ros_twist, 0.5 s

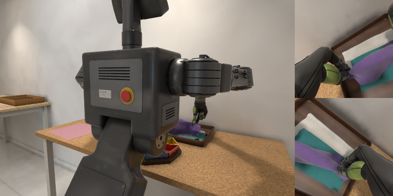R 572 -55 90, -41 8 -91, 91 2 -41, 0, tips 14 42 125, 24 47 125, 7 51 128, -10 43 56, -22 42 51. L 565 133 112, -10 -14 -98, -99 1 10, 0, tips 14 -38 125, 24 -48 125, 6 -49 125, -10 -43 56, -22 -42 51. Base. Camera -444 -347 386, 84 52 -14, 52 -85 1

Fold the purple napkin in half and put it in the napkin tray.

right_twist: {linear: {x: 0.000, y: 0.029, z: -0.009}, angular: {x: 0.00, y: 0.05, z: -0.02}}
right_gripper: {position: 0.000}
right_thumb: {thumb_x: 0.000, thumb_y: 0.000, thumb_z: 0.000}
right_index: {index_x: 0.000, index_y: 0.000, index_z: 0.000}
right_middle: {middle_x: 0.000, middle_y: 0.000, middle_z: 0.000}
right_ring: {ring_x: 0.000, ring_y: 0.000, ring_z: 0.000}
right_little: {little_x: 0.000, little_y: 0.000, little_z: 0.000}
left_twist: {linear: {x: -0.013, y: 0.023, z: -0.024}, angular: {x: 0.00, y: 0.06, z: 0.00}}
left_gripper: {position: 0.000}
left_thumb: {thumb_x: 0.000, thumb_y: 0.000, thumb_z: 0.000}
left_index: {index_x: 0.000, index_y: 0.000, index_z: 0.000}
left_middle: {middle_x: 0.000, middle_y: 0.000, middle_z: 0.000}
left_ring: {ring_x: 0.000, ring_y: 0.000, ring_z: 0.000}
left_little: {little_x: 0.000, little_y: 0.000, little_z: 0.000}
cmd_vel: {linear: {x: 0.000, y: 0.000}, angular: {z: 0.000}}
